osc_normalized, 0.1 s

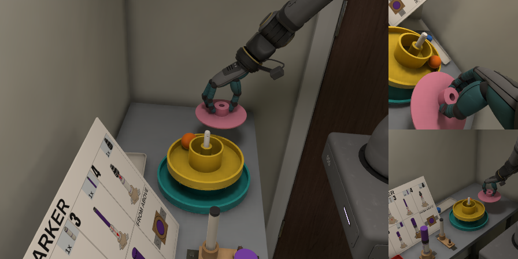R 412 -168 119, 0 0 -100, 98 18 0, 29, tips 13 18 104, 18 59 105, 4 59 105. Base. Camera 442 597 593, 3 -81 -58, -100 -8 5

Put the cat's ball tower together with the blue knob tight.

[0.023, 0.098, 0.107, 0.000, 0.000, 0.000, 0.65, 0.000, 0.000, 0.000, 0.000, 0.000, 0.000, 0.000, 0.000, 0.000, 0.000, 0.000, 0.000]
